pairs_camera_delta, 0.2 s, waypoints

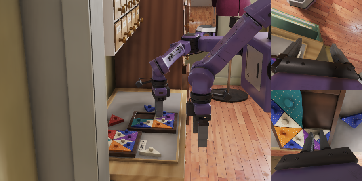R 101 98 1724, 0 95 30, -13 -30 95, 22. L 211 150 1294, 2 95 31, 2 31 -95, 94. Base. Camera 666, -2 -95 -31

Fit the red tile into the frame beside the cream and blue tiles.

R: position x=+0 y=-6 z=-2 | L: position x=+0 y=+0 z=+0 | base forward=+0 left=+0 turn_left=+0.0
